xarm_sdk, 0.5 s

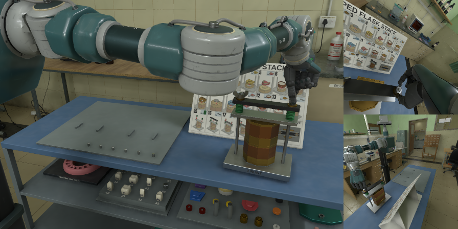R 386 -667 1097, 1 0 -100, 89 -45 1, 13, tips 1 26 123, 17 64 125, 6 43 74, -10 40 66, -22 39 59. Base. Camera -451 -585 1397, 86 29 -41, 31 -95 -2
arm.set_servo_cartesian([386.0, -666.8, 1096.7, 179.7, -0.1, 63.3])
arm.set_gripper_position(115)
arm.move_thumb(0.7, 25.8, 122.8)
arm.move_index(17.4, 64.1, 125.2)
arm.move_middle(6.0, 43.4, 73.9)
arm.move_ring(-9.7, 39.8, 65.7)
arm.move_little(-21.7, 39.5, 59.0)
base.move(0.0, 0.0, 0.0)

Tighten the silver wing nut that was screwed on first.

arm.set_servo_cartesian([382.6, -671.5, 1096.7, 179.9, 0.4, 55.3])
arm.set_gripper_position(0)
arm.move_thumb(31.8, 36.2, 121.5)
arm.move_index(9.0, 68.5, 125.0)
arm.move_middle(6.0, 43.3, 73.9)
arm.move_little(-21.6, 39.5, 59.1)
